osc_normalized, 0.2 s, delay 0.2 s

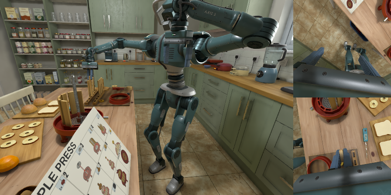R 519 -379 238, 23 38 -89, 87 -50 1, 10. L 329 307 420, 0 0 -100, 0 -100 0, 110. Base. Camera 791 734 490, -55 -76 -35, -81 58 2

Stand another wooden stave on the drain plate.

[0.062, 0.361, 0.050, -0.006, 0.005, 0.037, 1.00, 0.000, 0.000, 0.000, 0.000, 0.000, 0.000, -1.00, 0.000, 0.000, 0.000]
